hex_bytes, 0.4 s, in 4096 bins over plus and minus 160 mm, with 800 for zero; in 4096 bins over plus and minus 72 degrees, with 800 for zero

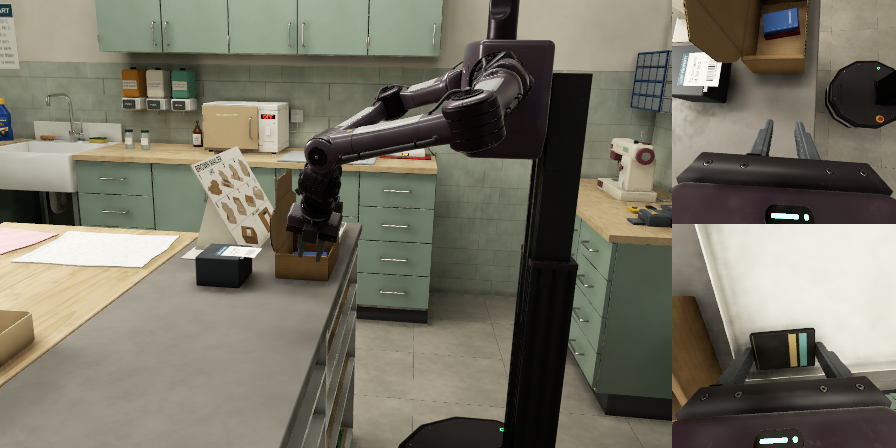R -19 496 1712, 0 100 0, 14 0 99, 87. L -51 398 1248, -11 87 49, 97 20 -13, 30. Base. Camera 517, 0 26 97, 100 -2 0

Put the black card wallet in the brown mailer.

80F6F93A18028067BD4CA8078037FF800800800B97800800800
